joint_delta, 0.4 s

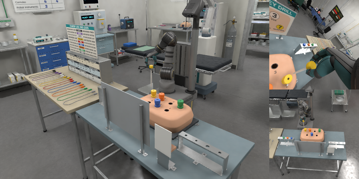R joints -21 -20 12 104 -33 96 89, 321 71 351, 1 0 -100, 51 -86 1, 23, tips 13 20 105, 20 55 105, 5 56 105. Torso joints 472. Base. Camera 1272 984 757, -60 -69 -40, -74 67 -4

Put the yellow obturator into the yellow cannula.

R491509537518514509555485t502516496i499491497m500493498 B500500500
